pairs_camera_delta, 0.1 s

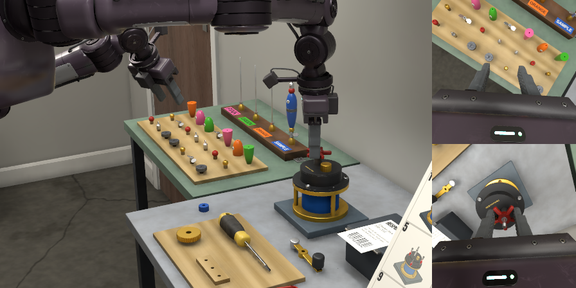R 198 10 1452, 4 93 36, 8 -36 93, 33. L -113 -114 1763, 38 64 67, 77 18 -61, 49. Base. Camera 693, -4 -93 -36

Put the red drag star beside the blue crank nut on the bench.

R: position x=+0 y=-1 z=+0 rotation rx=-0.3 ry=-7.0 rz=-2.6 grip=-32 | L: position x=+0 y=+0 z=+0 | base forward=+0 left=+0 turn_left=+0.0
